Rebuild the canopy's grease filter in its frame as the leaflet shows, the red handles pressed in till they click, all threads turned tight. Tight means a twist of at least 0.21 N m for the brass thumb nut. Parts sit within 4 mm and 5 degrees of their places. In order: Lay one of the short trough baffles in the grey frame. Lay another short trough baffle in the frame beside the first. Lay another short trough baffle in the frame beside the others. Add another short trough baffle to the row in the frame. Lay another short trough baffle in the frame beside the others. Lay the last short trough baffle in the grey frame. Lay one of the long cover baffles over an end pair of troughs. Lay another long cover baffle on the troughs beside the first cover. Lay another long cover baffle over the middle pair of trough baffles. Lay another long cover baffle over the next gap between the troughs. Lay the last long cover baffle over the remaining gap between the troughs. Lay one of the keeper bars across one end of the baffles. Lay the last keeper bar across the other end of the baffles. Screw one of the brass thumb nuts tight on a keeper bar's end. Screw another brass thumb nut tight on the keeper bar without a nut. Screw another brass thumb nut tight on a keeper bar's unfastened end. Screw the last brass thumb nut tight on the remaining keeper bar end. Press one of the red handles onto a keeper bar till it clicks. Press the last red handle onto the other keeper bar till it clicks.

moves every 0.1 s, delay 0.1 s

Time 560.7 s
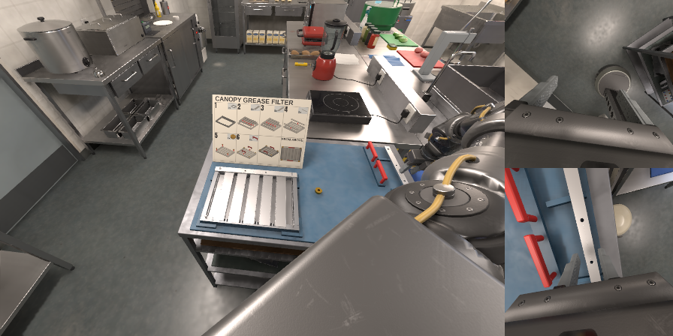C548 R663663392502598521599500489034e624562333 L349598241500600500582500557110e362508184 E465548

R500515500
R500513500
R500509499
hold
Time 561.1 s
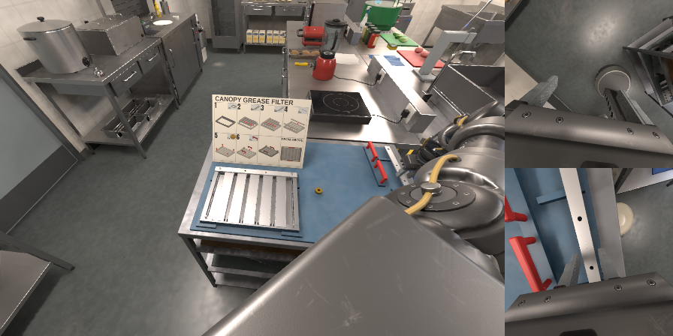C548 R663670391502598520599500489034e621567335 L349598241500600500582500557110e362508184 E465548

R500500500
hold
hold
R500500500500500500466
hold
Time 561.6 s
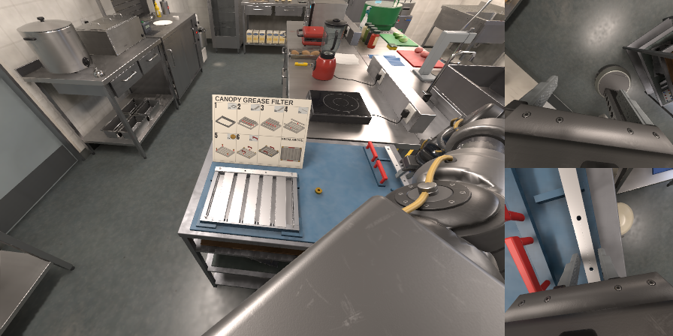C548 R663671391502598521599500489034e621568335 L349598241500600500582500557110e362508184 E465548

hold
R500499500
hold
hold
R500493500
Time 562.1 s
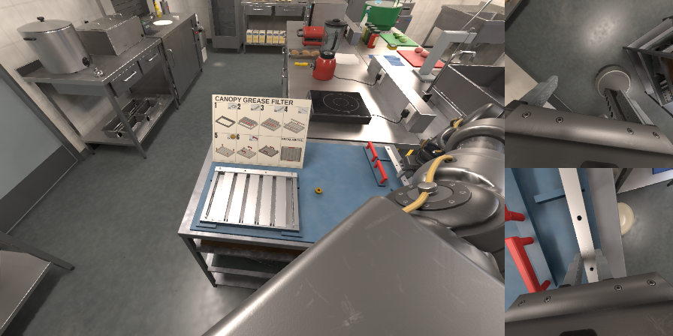C548 R663671391502598520599500489023e621568335 L349598241500600500582500557110e361508184 E465548

R500481500
R498472499
R493471497
R482477492
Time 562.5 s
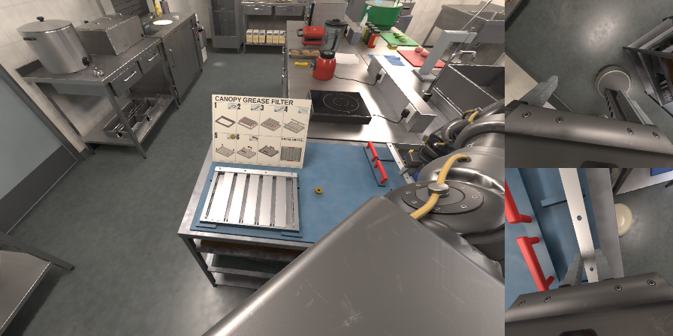C549 R663666391503598521599500489023e624563333 L349598241500600500582500557110e361508184 E465548

R469485488
R457491485
R450496483
R446499482
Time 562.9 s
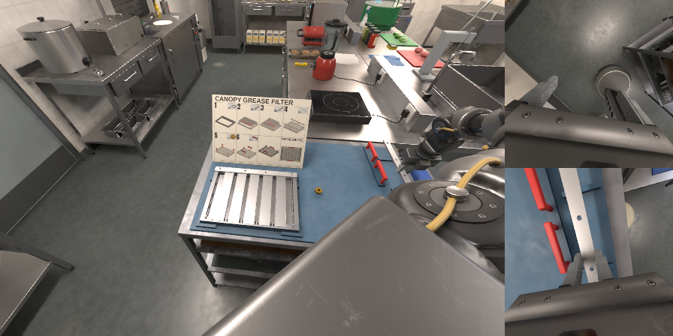C548 R652658388503598521599499489023e631555324 L349598241500600500582500557110e361508184 E465548

R445500482
R445500482
R446500481
R445500481
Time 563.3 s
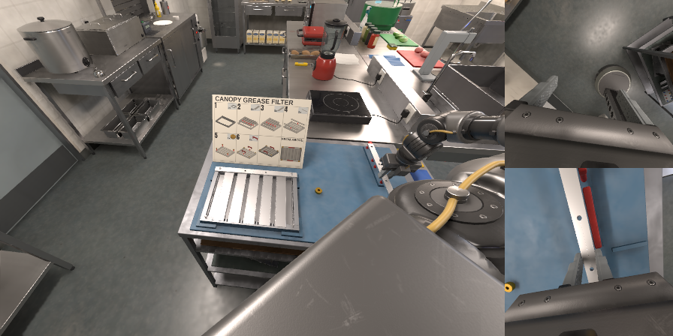C548 R630658380503598521599499489023e634551317 L349598241500600500582500557110e362508184 E465548

R445499481
R445499481
R445500482
R446500482
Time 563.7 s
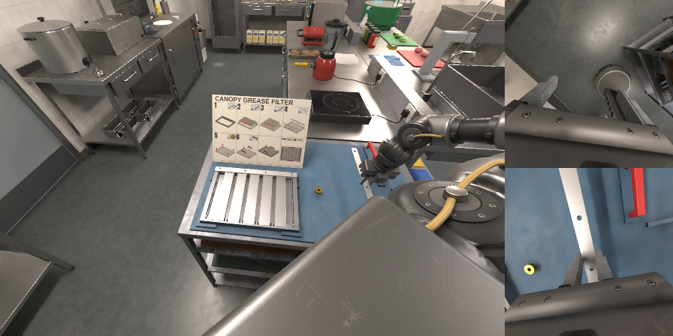C548 R610657374503598521599500488023e634551319 L349598241500600500582500557110e361508184 E465548

R446500482
R446500481
R446500482
R445500481
